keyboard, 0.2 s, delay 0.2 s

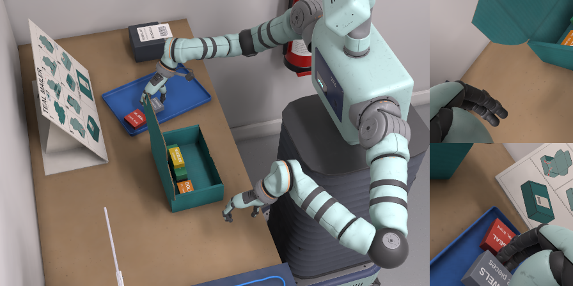R -165 1470 1395, 0 100 0, -82 0 -57, 31, tips 13 17 104, 18 60 105, 4 61 105. L 99 1375 905, 0 100 0, 99 0 12, 50, tips 13 -9 104, 18 -70 106, 3 -71 105. Base. Camera 2307, 2 77 64, 100 -2 0

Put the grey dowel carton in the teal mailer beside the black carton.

R> d14 r17 s22 q7 x15
